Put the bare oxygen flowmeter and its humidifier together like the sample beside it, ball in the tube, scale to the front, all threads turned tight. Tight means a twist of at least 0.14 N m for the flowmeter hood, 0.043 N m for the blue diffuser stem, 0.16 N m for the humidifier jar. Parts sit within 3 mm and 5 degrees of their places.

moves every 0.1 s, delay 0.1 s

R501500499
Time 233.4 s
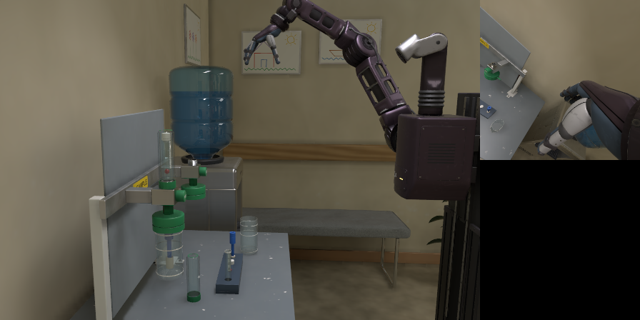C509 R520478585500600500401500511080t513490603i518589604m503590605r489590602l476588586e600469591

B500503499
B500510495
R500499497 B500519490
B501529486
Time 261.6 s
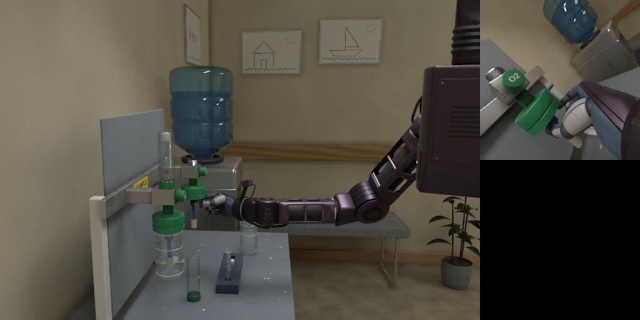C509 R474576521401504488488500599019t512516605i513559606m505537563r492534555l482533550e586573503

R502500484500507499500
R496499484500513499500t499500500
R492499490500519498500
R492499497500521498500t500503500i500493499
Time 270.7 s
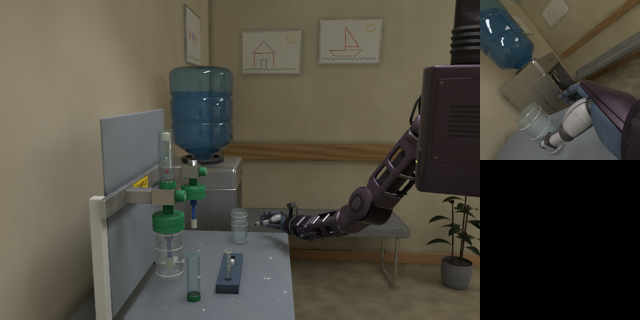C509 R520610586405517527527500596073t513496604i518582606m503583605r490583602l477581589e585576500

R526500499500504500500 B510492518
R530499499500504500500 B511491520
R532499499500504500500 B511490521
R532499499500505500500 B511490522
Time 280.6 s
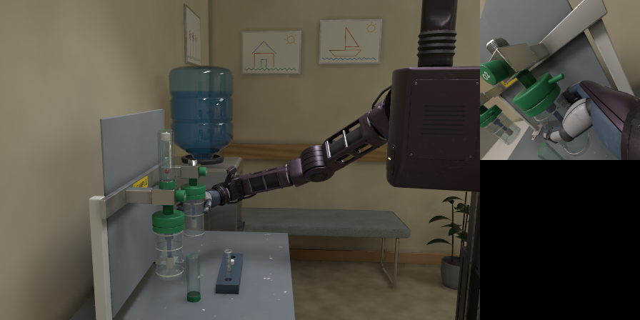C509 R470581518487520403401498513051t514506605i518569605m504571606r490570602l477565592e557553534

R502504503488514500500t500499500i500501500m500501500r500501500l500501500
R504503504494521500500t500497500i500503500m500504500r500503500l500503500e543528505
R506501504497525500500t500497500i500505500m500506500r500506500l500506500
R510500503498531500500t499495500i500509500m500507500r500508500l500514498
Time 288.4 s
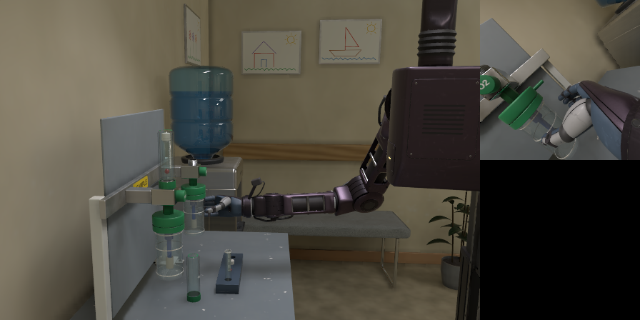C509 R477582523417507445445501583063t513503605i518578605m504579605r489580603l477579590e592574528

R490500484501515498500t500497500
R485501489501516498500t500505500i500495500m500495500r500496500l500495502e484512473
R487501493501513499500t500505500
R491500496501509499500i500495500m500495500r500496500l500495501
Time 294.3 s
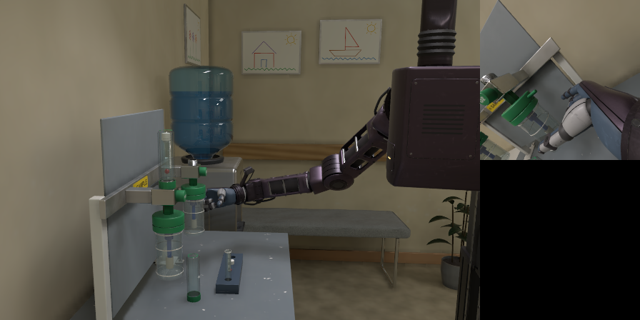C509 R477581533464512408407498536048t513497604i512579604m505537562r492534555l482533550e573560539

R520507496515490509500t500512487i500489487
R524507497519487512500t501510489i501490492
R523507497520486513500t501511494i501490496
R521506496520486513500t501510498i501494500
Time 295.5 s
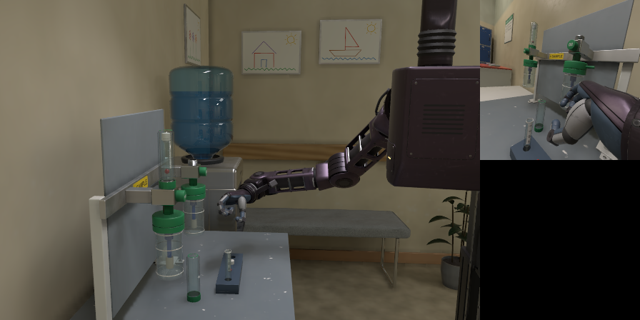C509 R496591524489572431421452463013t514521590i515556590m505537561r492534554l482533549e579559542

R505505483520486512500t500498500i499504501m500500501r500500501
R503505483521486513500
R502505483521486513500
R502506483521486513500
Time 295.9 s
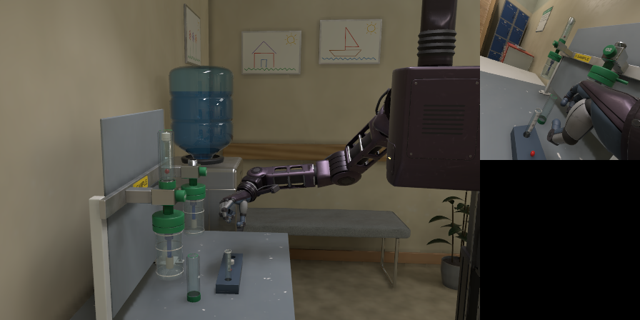C509 R497594518487587452439455435016t514519590i514560591m505537562r492534556l482533550e579557544

R502506483520487513500
R502506482520486513500
R501506482521486513500
R500507482521486512500
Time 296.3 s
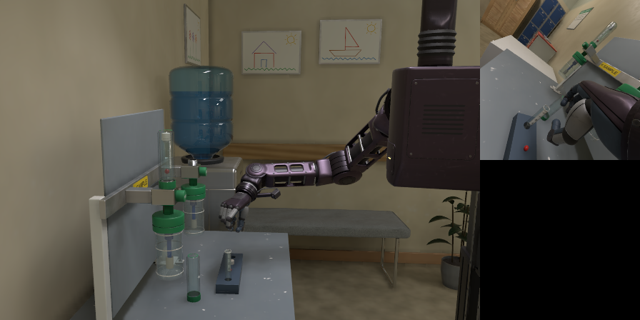C509 R497597512478594474460467414016t514519590i514560591m505537562r492534556l482533550e579557544

R500507482521486512500
R499508481520487512500
R498508481519487513500
R498509484517488511500
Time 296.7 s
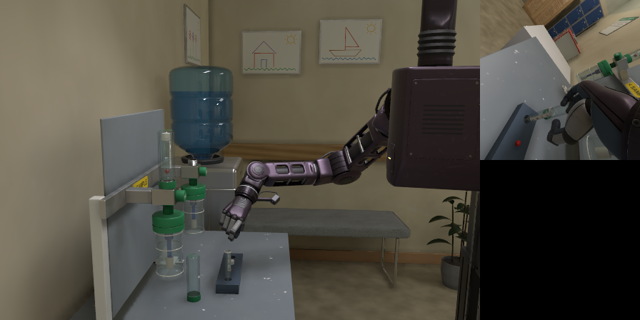C509 R496600506465594496481488403016t514519590i514560591m505537562r492534556l482533550e578557544

R497508489513491508500
R498506493508495505500
R499503496
hold
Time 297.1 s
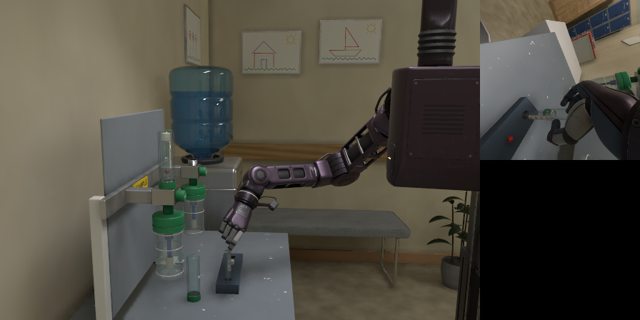C509 R495603504458590504490500401016t514519590i514560591m505537562r492534556l482533550e577558542

hold
R499503499
R498506499
R496510500500500499500
R494513500t501505500i501495500
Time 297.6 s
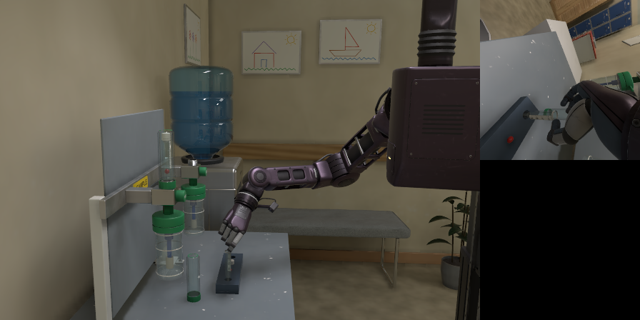C509 R495605503458591504490500401016t514519590i514560591m505537562r492534556l482533550e576559541

R494512500
R496508499
R499504499i500495500
Rt500501500
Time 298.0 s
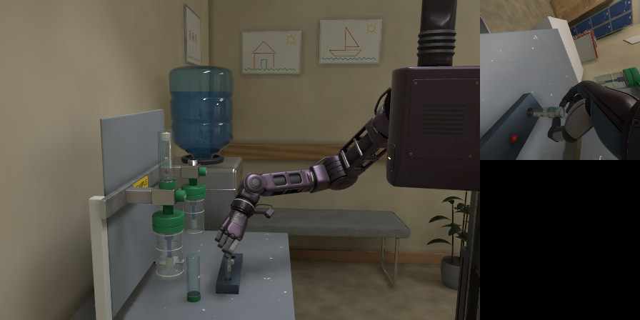C509 R493609504458591504490500401009t515523590i515555591m505537562r492534556l482533550e574560539

Rt500502500i500495500
Rt500503500i501495500
Rt500499500i500499500
R500498499t500502499i500498498m500500499r500500499l500500499
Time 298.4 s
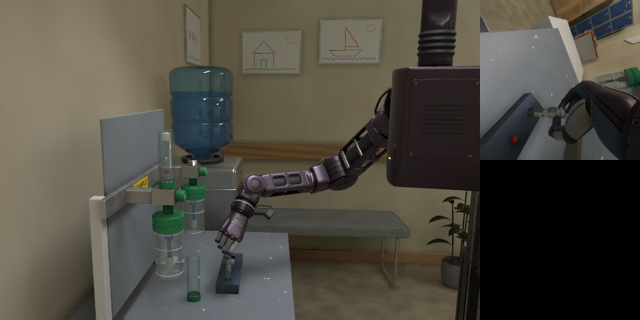C509 R493609504458591504490500401006t515525591i515551592m505537562r492534556l482533550e574560539

R500493499t501505497i501495496m500500497r500500497l501500498
R500485499500501500500t500508497i501494497
R499472498500504500500m500500497l501500498
R498460497500509500500t500507498i501493498m500500497r500500498l501500498
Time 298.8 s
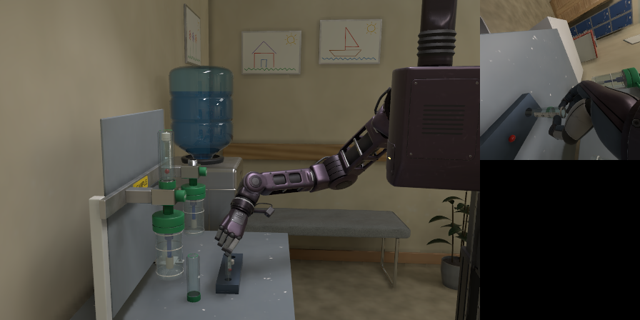C509 R493605504459591505489500401005t515526590i515550591m505537560r492534553l483533548e574558541

R497449495500516500500t501507498i501493497r500500498
R496443493500521500500i501492497m500500497r500500498l500500498
R494440492500525500500
R493439493500527500500m500500497r500500498l500500498
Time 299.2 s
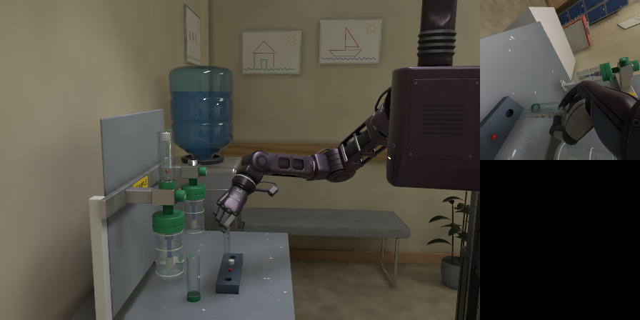C509 R491585502461591514467500406005t514526590i515550592m505537556r492534551l483533546e573553545

R491440494499527500500e478481502
R490440495499527500500e472470504
R490440496500527500500t501508497m500501499r500501498l500501499e467457506
R489441498500527500500e466450504
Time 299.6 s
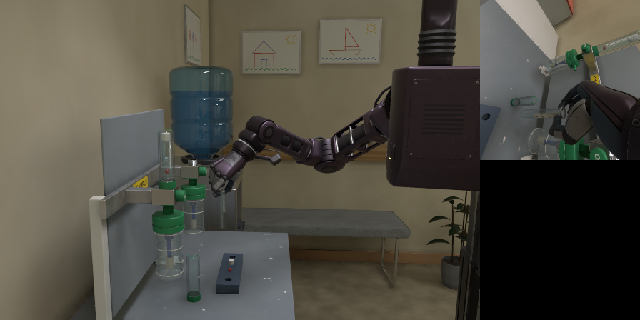C509 R488561501468591527435500424005t514526590i515550592m506537554r492533549l482533545e562542546

R487441500500525500500e469433506
R486440502499524500500e476417507
R484440508500522500500e483414503
R482442513500521500500m500500499r500501499l500501499e490421495
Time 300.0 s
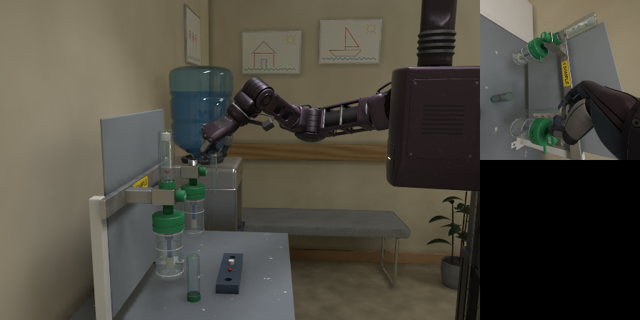C509 R483539502479591536414500450005t514526590i515550592m505538553r492534548l482534544e552513548

R478449519500518500500e496434492
R476459525500515501500e500451492
R476476530500512501500e502466494
R480495530500509501500e503480497
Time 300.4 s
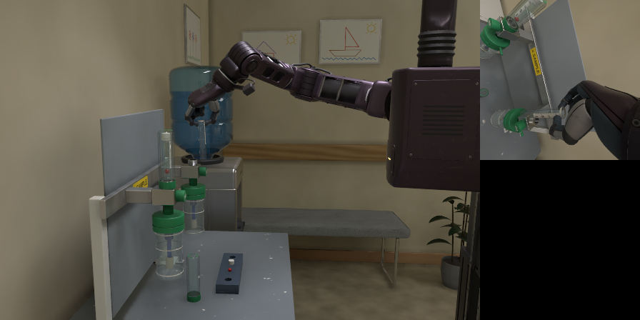C509 R474521511488591540404500472005t514526590i515550592m506538552r492535547l482535543e551492544

R488507520e503491500
R495511509500502501500e502497501
R499508501
hold
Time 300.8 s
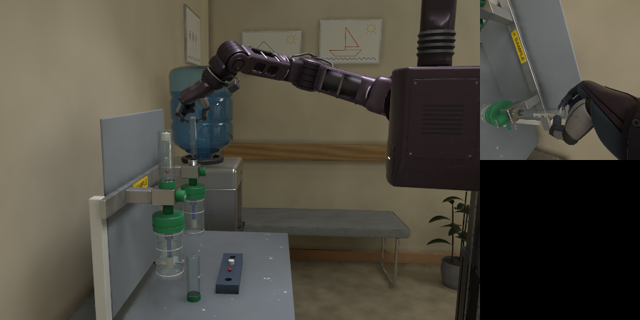C509 R470523519490591540402500478005t514526590i515550592m506538552r492535547l482535543e552490544

hold
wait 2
R501501498500501500500
R501502498e501497500
R501504497500502501500e501495499
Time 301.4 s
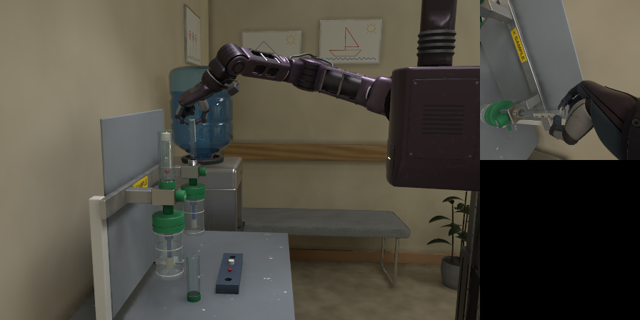C509 R470524519490591540402499479005t514526590i515550592m506538552r492535547l482535543e552490544

R501504497e502495500
R501505498499501501500e502499501
R501504499
R501505499500500500500
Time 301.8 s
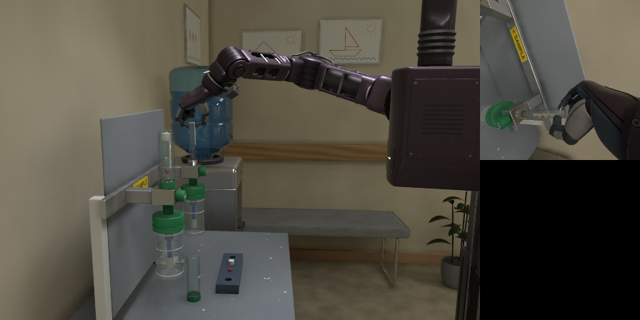C509 R470526518490591540402498480005t514526590i515550592m506538552r492535547l482535543e552489544

R501505499
R500505498
R501504498
R501503498
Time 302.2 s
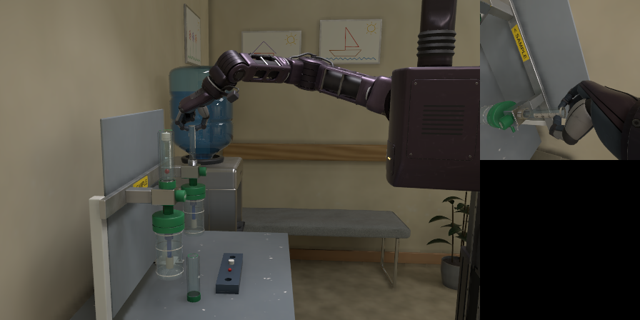C509 R470528518490591540402498480005t514526590i515550592m506538552r492535547l482535543e552490544

R501503499
hold
hold
hold
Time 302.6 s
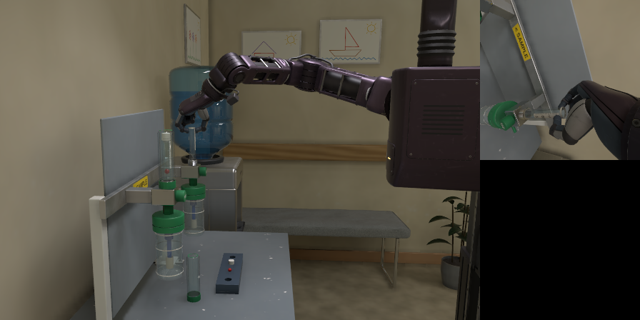C509 R470529518490591540402498480005t514526590i515550592m506538552r492535547l482535543e552490545

R501499499t501504498i501496498
Rt500501500i500499500
Rt500498500i500502500
R501498498t499496500i499504500
R501494496t499492500i499509499m500499502r500500501l500500501
R502489493t499493501i499509499m500499506l501498502
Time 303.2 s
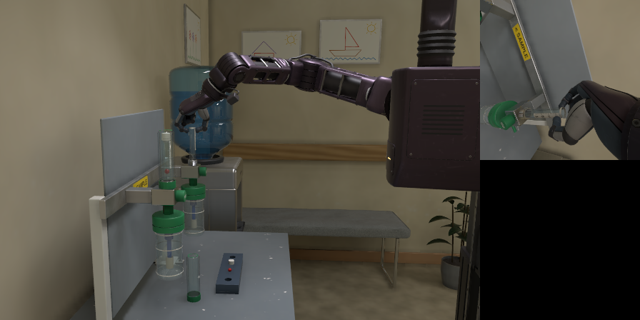C509 R470528518490591540402498480012t514521590i514554592m506537553r492535547l482535543e552490544

R506484487t500498500i499505500m500499507r500499505l500499504
R511484481499500500500i500501500m500499506r500499504l500499503e501484495
R518499475m500500504e503485497
R523519473499500500500t501504500i501496500m500501503r500500504l500499504e503491499
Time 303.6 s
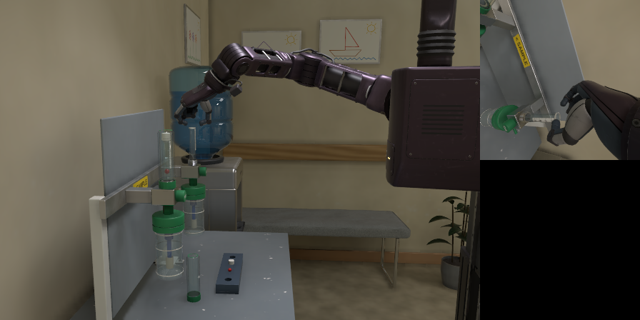C509 R473524512490591539402498480016t514519591i514559592m506536560r492534552l482533547e552485543

R526538475498501499500t500503499i500497499l501500503e501505503
R525548480497501499500t500503500i500497500e499515505
R523554485496501499500t500501499i500498499e498523507
R521556489496500499500t500501500i500499500e498529508
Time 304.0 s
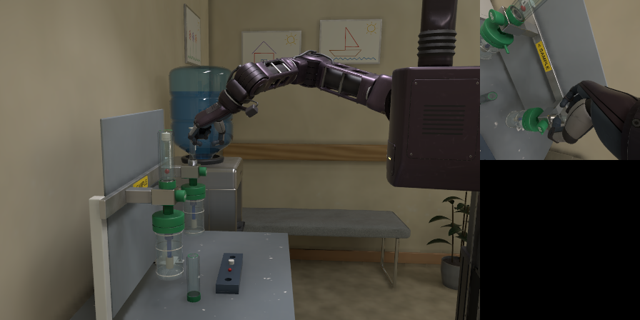C509 R483542504491593536402498481011t514522590i514556591m506537562r492534555l483533550e552489544

R520558493495500498500i500497499e499532508
R518559497495500498500i500500501e501534508
R515559501494501498500e504536509
R513559505494501499500
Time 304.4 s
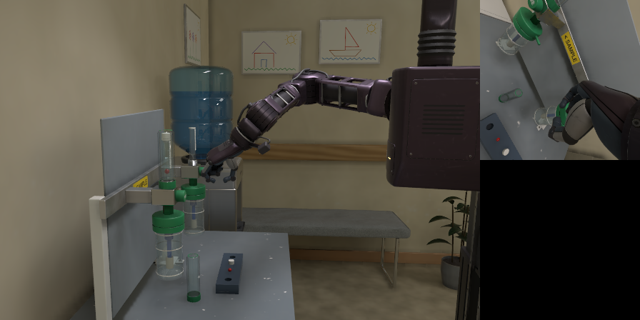C509 R490565502493595530402499482010t514523590i515555592m506537562r492534555l483533550e552502547

R511560509493501498500
R510560512492500498500e512535508
R507559515491500498500e513531507
R506559517491500498500
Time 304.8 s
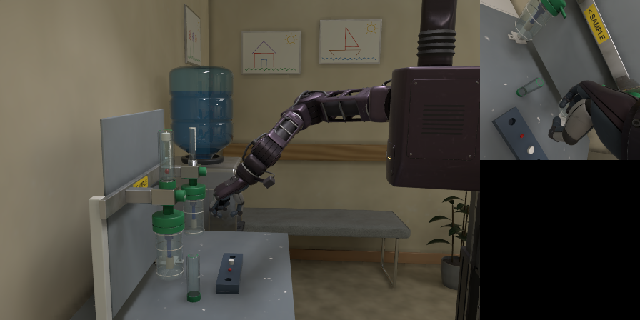C509 R494589506496598519402499483011t514523590i515555592m506537562r492534555l483533550e556516550

R504558519491501498500
R502557520490501498500
R500553519490501498500
R499546516491500498500e502523494
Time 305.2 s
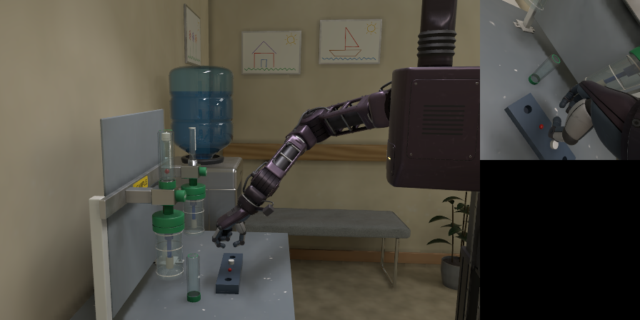C509 R495612514499600506401500484011t514523590i515555592m506537562r492534555l483533550e560529551

R499534510494500499500e499516493
R500522504
R501510501
hold
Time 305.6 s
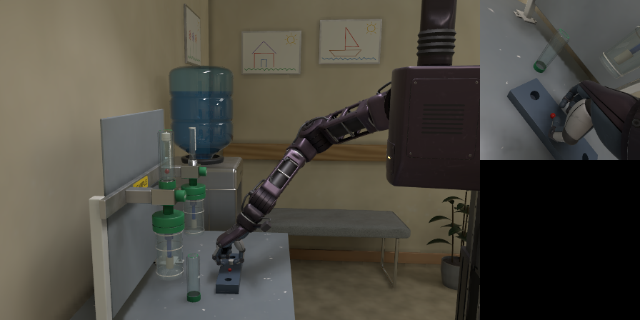C509 R495622517500600501401501484011t514523590i515555592m506537562r492534555l483533550e560534548

R500499499
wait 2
R500503499499500500500
R499507499t501505501i501495500
R499510499
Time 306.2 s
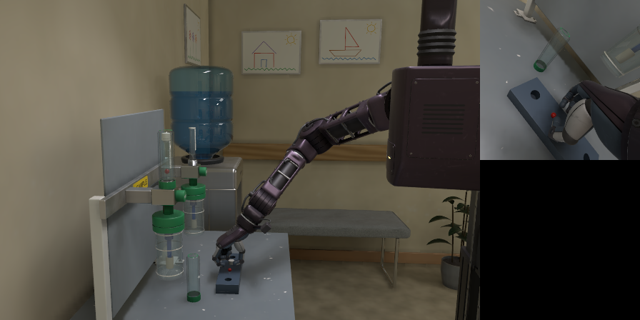C509 R494623517500600500401500484010t514523590i515555592m506537562r492534555l483533550e560535548

R500509500t500504500i500495500
R501506499i500495500
Rt500497500i501495500
Rt500496500i501495500
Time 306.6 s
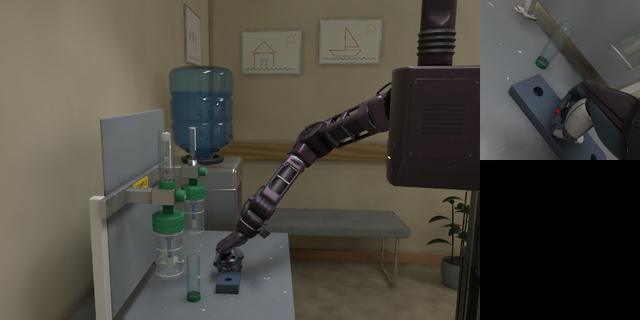C509 R494626517500600500401500484002t514528591i515549592m506537562r492534555l483533550e560537547

Ri500495500
Rt500500499i499500500
Rt500504499i500499499m500500499r499500499l500500499
Rm500500497r499500498l500500498
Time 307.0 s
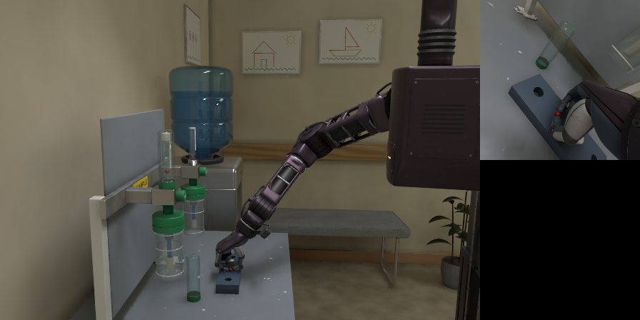C509 R494626517500600500401500484004t514524590i516545591m506537562r492534555l483533550e560537547

hold
Ri500498499m500500497r500500498l500500498
R500499500r500500498
R500493499m500500498
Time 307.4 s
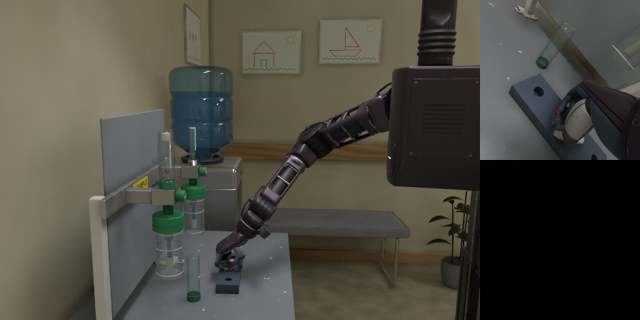C509 R494626517500600500401500484002t514526590i516545591m506537559r491534553l482533547e560537547

R500485499t501503499i501497499l500500499
R501471497502500501500
R503458496503499501500
R504446494505497502500e504463515
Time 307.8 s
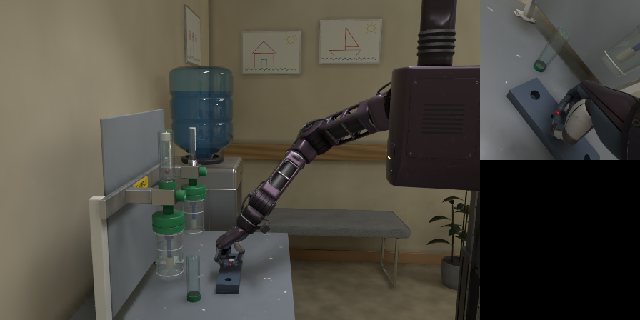C509 R494618516500600501401500484002t515526590i516545591m506537557r491534552l482533546e561531550

R504441493506496502500
R503438492506496502500
R502437492506495501500
R501437492507495501500
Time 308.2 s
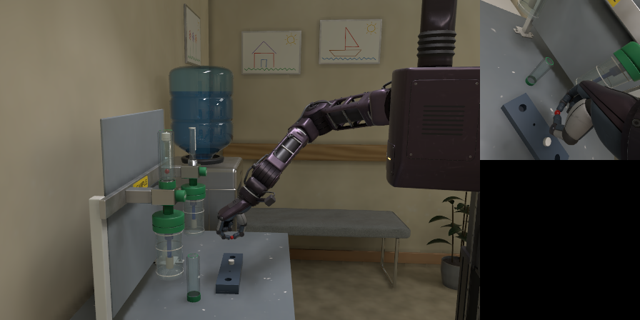C509 R495595514496600508402498479002t515526590i516545591m506537557r491534552l482533546e563515555

R500438493508495502500e504459502
R499438493508495502500e504459501
R497437494508495502500e503461498
R496437494507495502500e504462496
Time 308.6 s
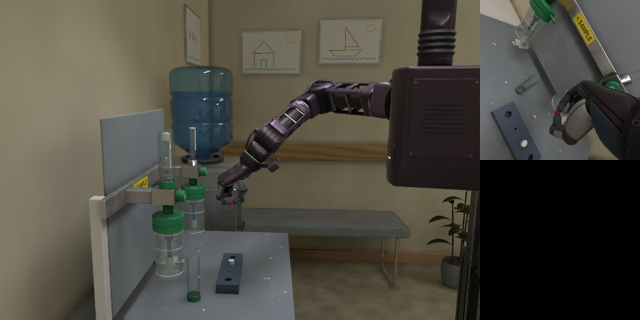C509 R495571512493598518404498472002t515526590i516545591m506537557r491534552l482533546e564500555

R493437495507496502500
R491439496507496502500
R487439498507496502500
R483440500507496502500e501468489
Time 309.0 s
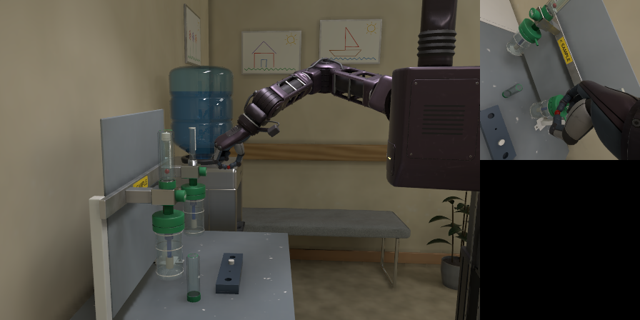C509 R492546511489596527406499466002t515526590i516545591m506537557r491534552l482533546e566486553

R478442501507496502500e497470486
R471448505506496502500e492476484
R464457508505497502500
R461475511504498502500
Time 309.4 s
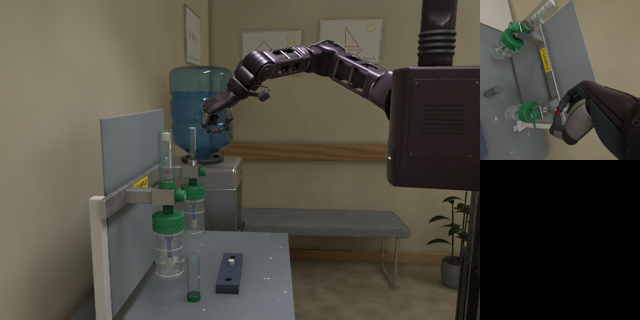C509 R482524513485593535408500461002t515526590i516545591m506537557r491534552l482533546e562476546

R464493512504498501500
R476506508
R489510503
R498508500
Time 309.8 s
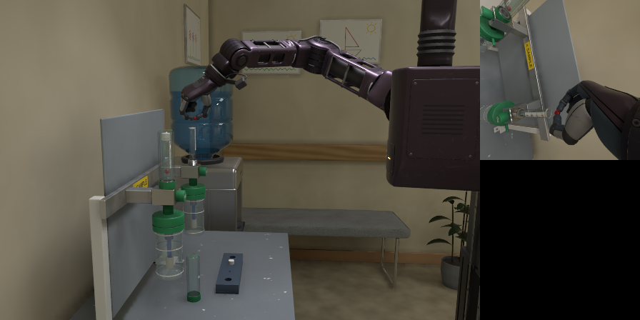C509 R469522518484591538409501459002t515526590i516545591m506537557r491534552l482533546e556478543

hold
hold
hold
R500501499
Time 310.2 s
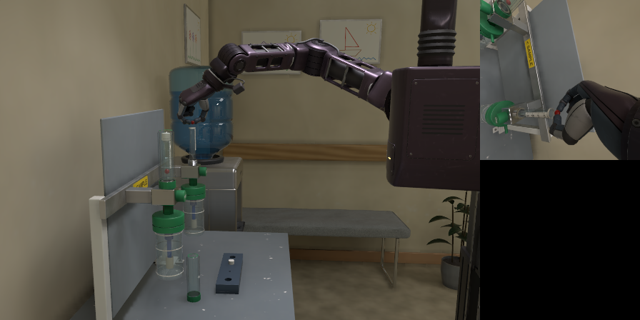C509 R469523518483591538409500459002t515526590i516545591m506537557r491534552l482533546e556479543

R500503500
R500504500
R501504499
hold
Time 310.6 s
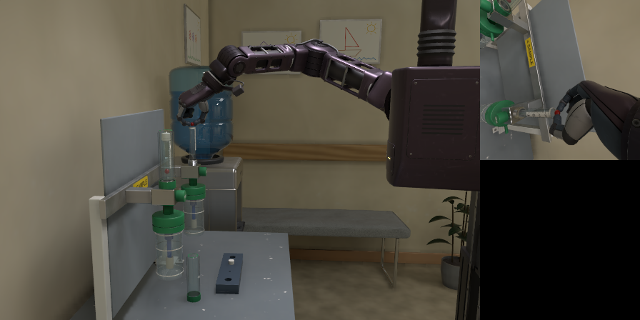C509 R469525519483591538409500459002t515526590i516545591m506537557r491534552l482533546e556479543

hold
hold
Rt500502499i500498499
R500498499t500501500i500499500
Rt500499500i500501500
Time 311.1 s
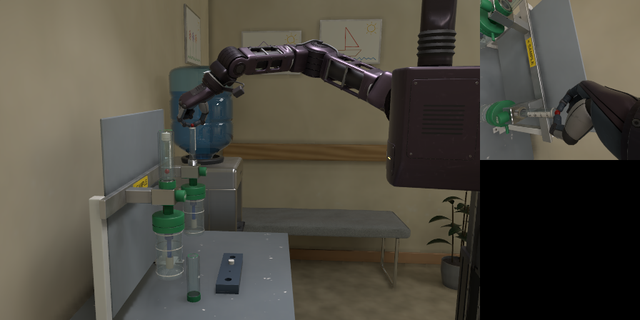C509 R469525519483591538409500459002t515526590i516545592m506537557r491534552l482533546e556480544

R501497498
R502494496t500497500i500503500
R505490494t500495500i500505500
R513490489t499490501i498513500m500500502r500500502l500500501e508490501
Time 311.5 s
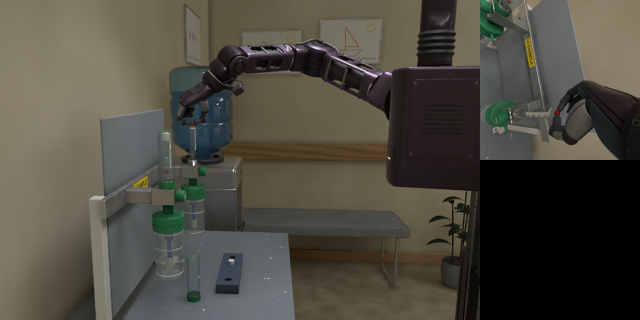C509 R469523518483591538409500459007t515523591i516548592m506537557r491534552l482533546e556479543

R523494486t499496500m500500504l500499502e513490504
R533510485e516497510
R537527487m500500503r500500502l501500502e516506515
R536542491500500500500e513514516
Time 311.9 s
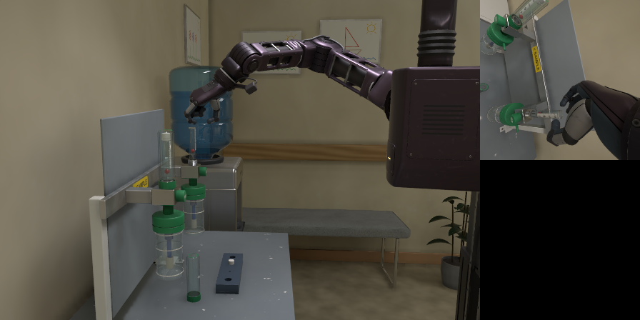C509 R480526513483591538409500459016t514519591i514559592m506537561r492534554l482532548e562477546

R532550495r500500502e509521516
R527555498l500500501e505527515
R522557501e502530513
R518558503e501532511
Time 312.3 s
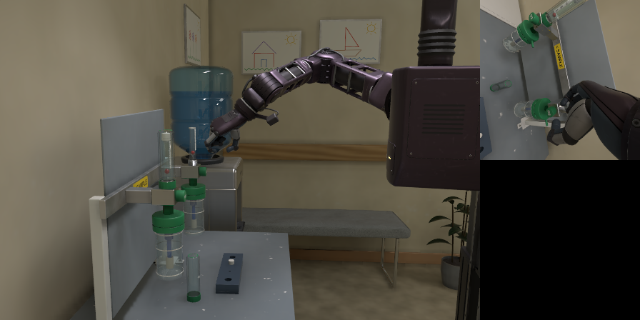C509 R491547512483591538409500459016t514519590i514559592m506537562r492534555l482533550e564487552

R515559505e500534509
R512558507
R510559509501500500500
R507560511
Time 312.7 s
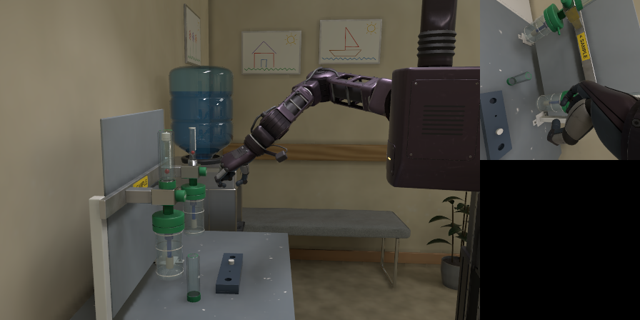C509 R496570515483591538409500459016t514519590i514559592m506537562r492534556l482533550e564501555

R505560511
R503559512500500501500e499536499
R501558513e499535497
R500558514e499536495
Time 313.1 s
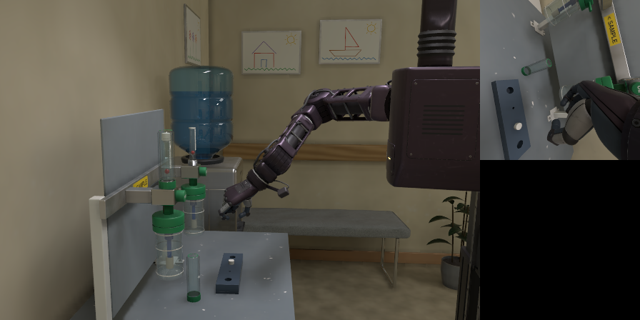C509 R498594520482591539409500459016t514519590i514559592m506537562r492534556l482533550e563516555

R498557515e498535493
R497553515
R496544513
R496532510
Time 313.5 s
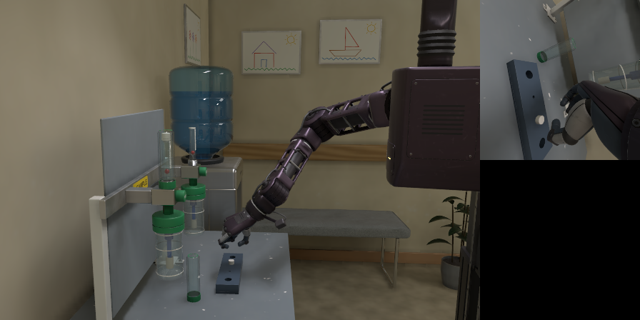C509 R497615526482591539409500459016t514519590i514559592m506537562r492534556l482533550e562529552

R497520506
R498509503
hold
hold
